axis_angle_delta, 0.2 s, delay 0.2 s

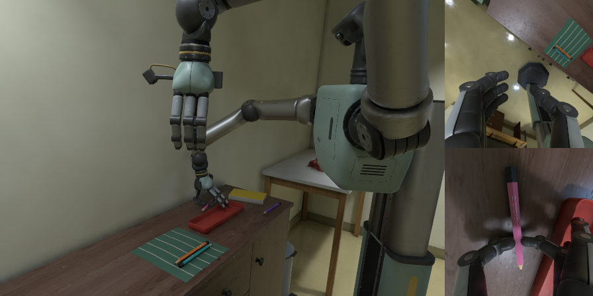R 507 -430 807, -23 5 -97, -94 24 24, 7, tips 0 -15 129, 23 90 139, 0 10 131, -23 87 141. L 475 287 1255, 0 0 -100, 0 -100 0, 36, tips 0 28 145, 23 -26 147, 0 -26 147, -23 -26 147. Base. Camera 384 850 1359, 5 -98 -21, -100 -7 5

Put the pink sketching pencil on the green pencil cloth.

right position: 0.2 1.6 5.5; rotation: 0.11 -0.15 -0.98 0.3; gripper: 0.0; thumb: 0.0 0.4 -0.2; index: 0.0 -1.0 0.5; middle: 0.0 -0.8 -0.5; ring: 0.0 -0.7 0.3
left position: 0.0 0.0 0.0; rotation: -0.01 -1.00 -0.04 0.1; gripper: 3.7; thumb: 0.0 0.0 0.0; index: 0.0 0.0 0.0; middle: 0.0 0.0 0.0; ring: 0.0 0.0 0.0
base: 0.0 0.0 0.0
